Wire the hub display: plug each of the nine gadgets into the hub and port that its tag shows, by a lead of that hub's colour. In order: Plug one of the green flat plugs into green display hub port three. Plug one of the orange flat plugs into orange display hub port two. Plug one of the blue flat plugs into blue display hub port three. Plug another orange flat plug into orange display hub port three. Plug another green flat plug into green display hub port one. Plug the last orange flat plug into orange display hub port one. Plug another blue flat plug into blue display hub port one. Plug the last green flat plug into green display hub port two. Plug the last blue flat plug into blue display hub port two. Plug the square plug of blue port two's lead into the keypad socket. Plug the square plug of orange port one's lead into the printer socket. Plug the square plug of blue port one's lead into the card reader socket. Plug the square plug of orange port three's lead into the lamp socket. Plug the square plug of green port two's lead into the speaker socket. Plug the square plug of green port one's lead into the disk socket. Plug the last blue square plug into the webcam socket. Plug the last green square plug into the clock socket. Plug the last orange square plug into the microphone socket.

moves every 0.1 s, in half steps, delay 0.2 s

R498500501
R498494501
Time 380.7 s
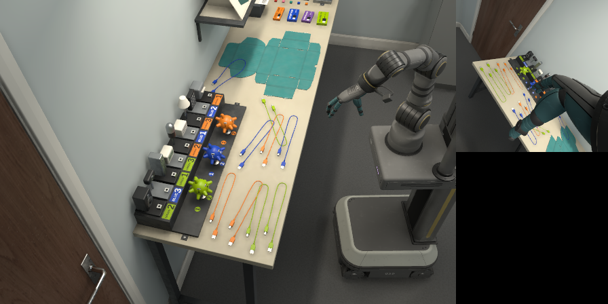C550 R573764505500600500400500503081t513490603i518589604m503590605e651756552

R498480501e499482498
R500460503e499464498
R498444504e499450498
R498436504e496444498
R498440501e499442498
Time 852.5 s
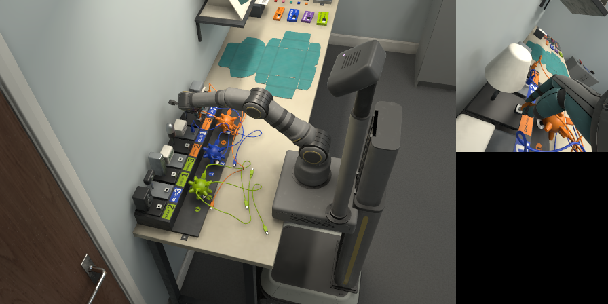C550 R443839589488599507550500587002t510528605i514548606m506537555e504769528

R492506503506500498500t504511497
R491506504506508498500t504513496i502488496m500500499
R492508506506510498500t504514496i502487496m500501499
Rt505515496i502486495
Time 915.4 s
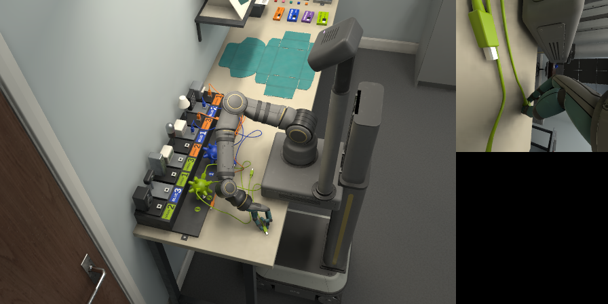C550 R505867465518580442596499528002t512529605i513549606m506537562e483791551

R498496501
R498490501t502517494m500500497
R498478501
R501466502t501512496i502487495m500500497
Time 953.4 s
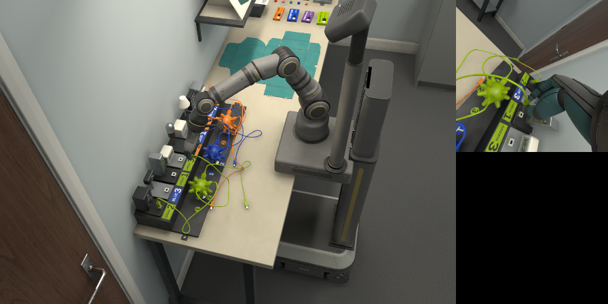C550 R440818513488598515453508412001t512531604i514551605m506538553e529751559

R459606505491478504500
R473586507
R485558506
R491536504
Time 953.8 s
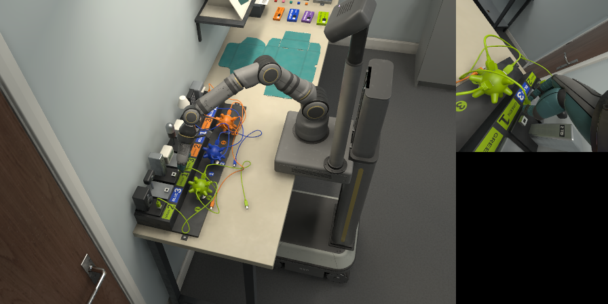C550 R431835513484599506470501405001t512531604i514551605m506538553e514762563

hold
Rt503514495
hold
hold
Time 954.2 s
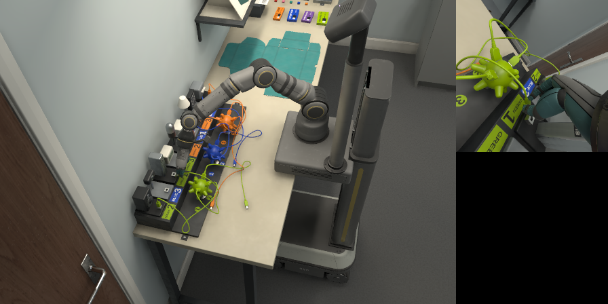C550 R430841513484599505471500404001t513531604i514551605m506538553e510766564

hold
R495506506t503516493i502483493
R493512510t503517493i502482493
R493512510
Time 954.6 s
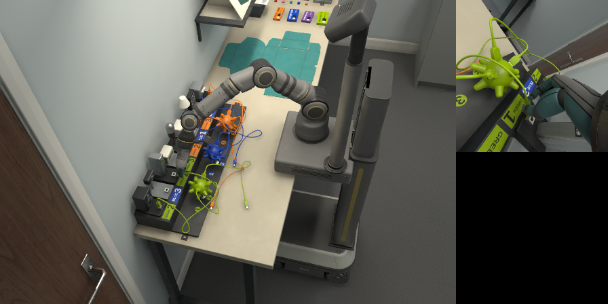C550 R430842513484599505471500404001t513531604i514550605m506538553e510766564

R495506506i502482492
R495496504
R494490505
R491486504
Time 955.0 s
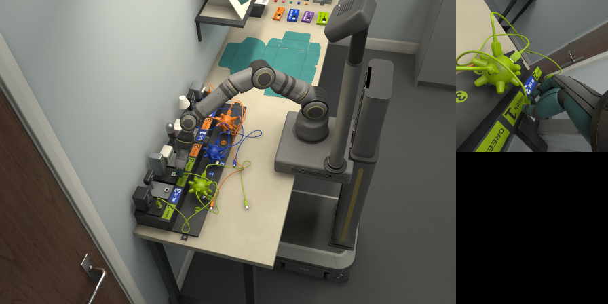C550 R428843514484599505471500404001t514531604i515550605m506538553e509768564

R489486505
R488486507
R483486507500500503500
R483488507
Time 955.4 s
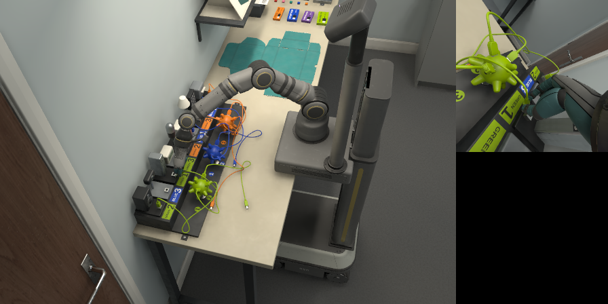C550 R427842515484599505471500404001t514531604i516550605m506538553e508768564

R481490509
R481492509
R481494509
R481496509
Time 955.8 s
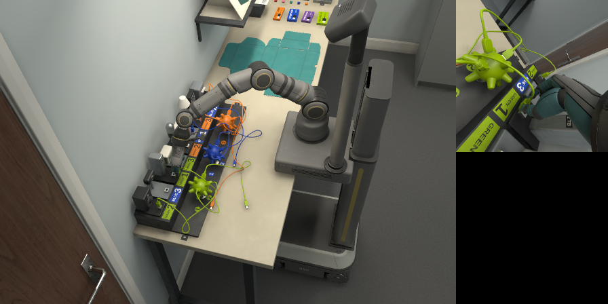C550 R425840515483598505471500404001t515530604i516550605m506538553e508769564

R483498507
R486498505
Rt500519493i500483493
R497500502
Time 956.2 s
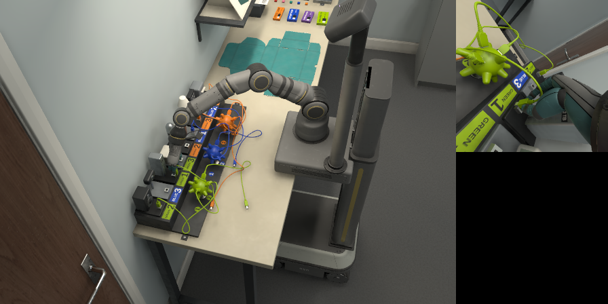C550 R422839516483598505471500404001t515530604i516550605m506538553e506771564

hold
hold
Rt500519492i503481492
Rt500518493i503482493
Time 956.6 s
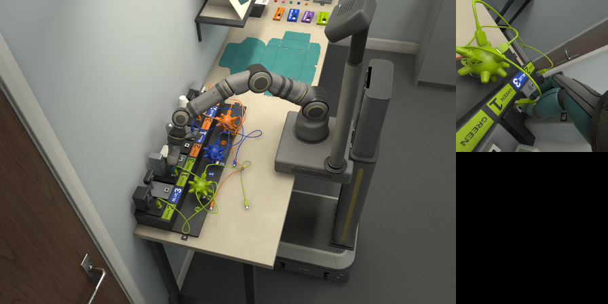C550 R421840516483598505471500404000t515531604i513550605m506538553e505772564

R504494502t500516494i500484494
R507490500500502503500t502514495i495487495
R510482500494504526500
R512480503492506553500t501514495
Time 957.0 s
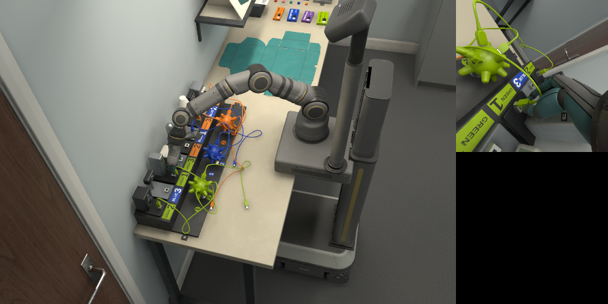C550 R422839516483598505471500404001t513531604i515550605m506538553e506772564

R511484509490508564500t501513495i501486495
R513494511492508557500
R509498509495506538500i502487496
hold
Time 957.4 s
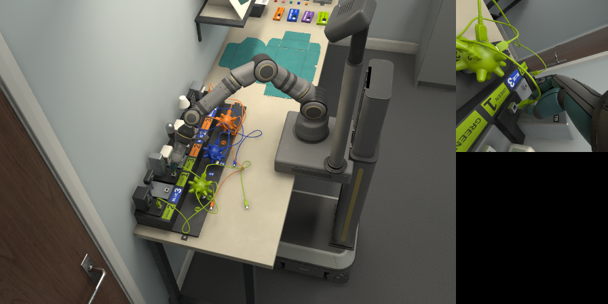C550 R422837516460591501470488406001t512531604i513551605m506538553e511765570

R502498503t502512496
hold
hold
hold
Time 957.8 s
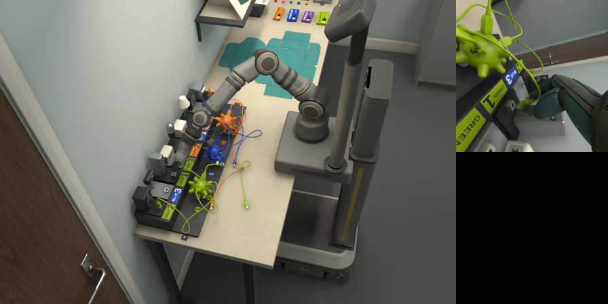C550 R423837517449586501469483406001t512531604i513551606m506538553e513764577

R501502504491488494500
R500504507483480490500
R499508508483480490500
R497508507
R500508503
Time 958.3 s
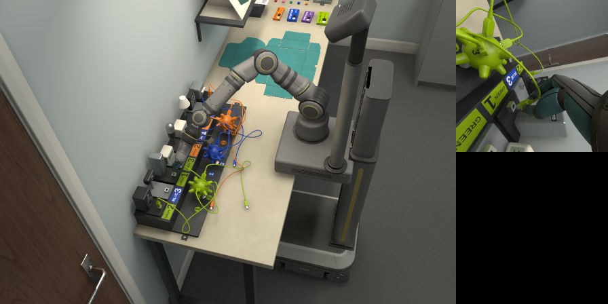C550 R423837517451587496473481406001t512531604i513551606m506538553e512766580

R501506502
R501504502500500497500
R498502501503500493500
R497500500507502483500
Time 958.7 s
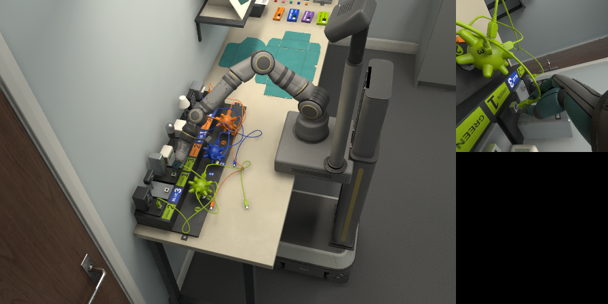C550 R423839517453588489478477405001t512531604i513551606m506538553e510770584

R494498499513502471500
R492494499515496459500
R490494500514494455500
R491496501510500463500
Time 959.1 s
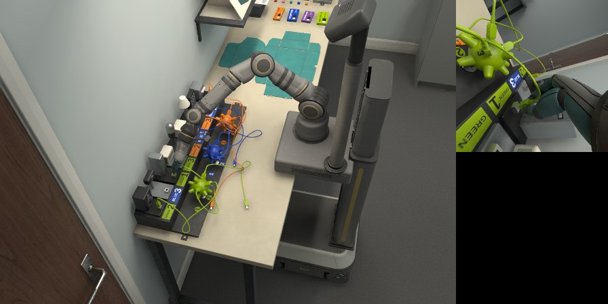C550 R423839517460591492476481405001t512531604i513551606m506538553e509768578

R494498502506512478500
R497500502503520490500
R497500502500524497500
R495502504499514498500
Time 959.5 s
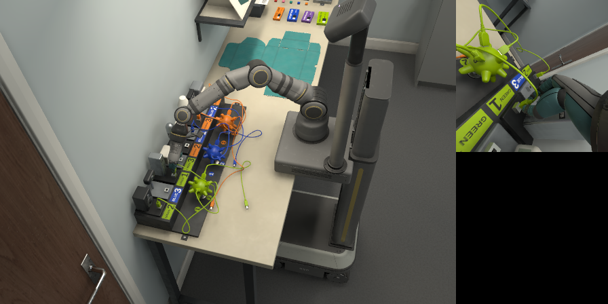C550 R422839517479598497474492404001t512531604i513551606m506538553e506771569

R492502503498502501500
R491504504498494501500
R491506504498492501500
hold
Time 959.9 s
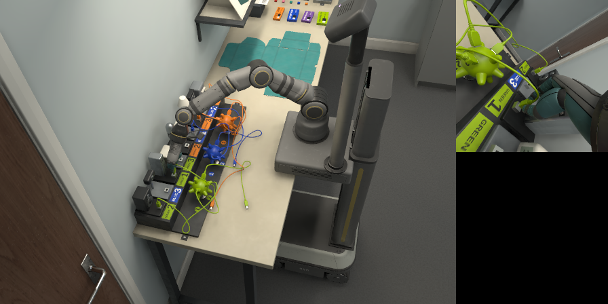C550 R421839517481598499465492407001t512531604i513551606m506538553e507770568

hold
hold
hold
R498504501t502518493i503481492
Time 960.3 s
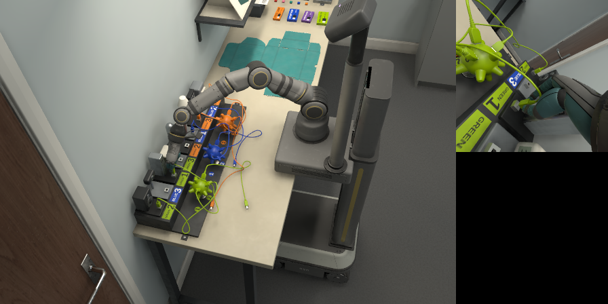C550 R420839517480598498468491406001t512531604i513551606m506538553e506772568

Rt503521491i504479490
R497504500
Ri504479491
R502506499t503522491
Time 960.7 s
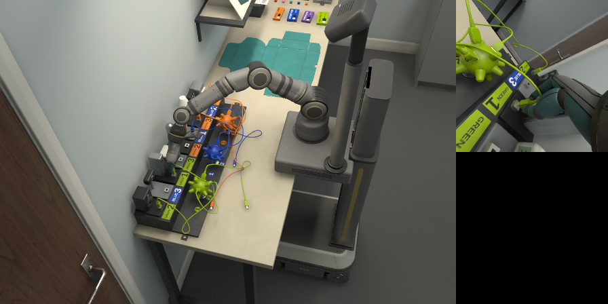C550 R420839517480598498468491406000t512531604i513550605m506538553e505772568

R503508500
hold
R500510503
R497510502
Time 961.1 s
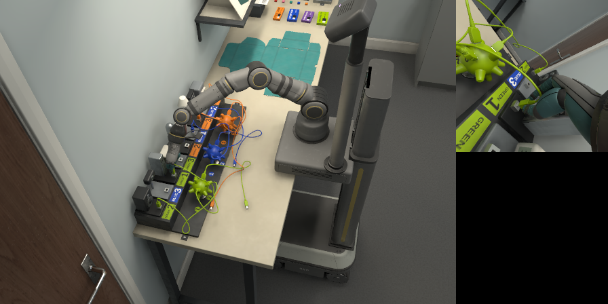C550 R420839517480598498468491406000t512531604i513550605m506538553e505772568

R495512504
R497512500
R502514499
hold
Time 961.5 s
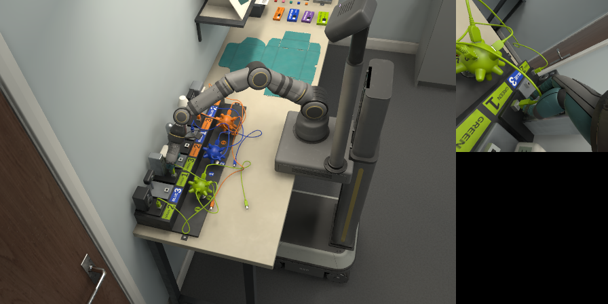C550 R420840517480598498468491406000t512531604i513550605m506538553e505772568

R504514502
R501516502
R500516503
hold
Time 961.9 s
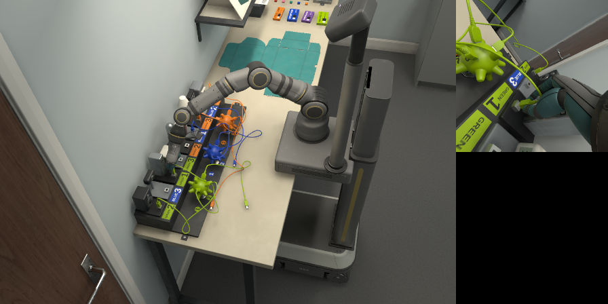C550 R420840517480598498468491406000t511532604i513550605m506538553e505772568

hold
hold
R501514502499502498500t506530485i506471484
R501514502499506498500t507533481i507467480
R503514500499510498500t507534480
